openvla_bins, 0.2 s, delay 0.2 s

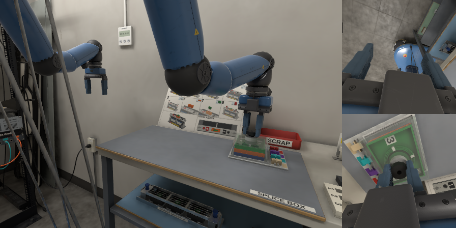R 277 60 607, -3 98 20, -79 -14 59, 29. L -394 -116 937, -3 98 20, 94 9 -32, 94. Base. Camera 261, 3 -98 -20

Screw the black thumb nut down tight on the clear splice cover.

127 128 128 129 106 124 118 128 128 128 128 128 128 255 128 128 128
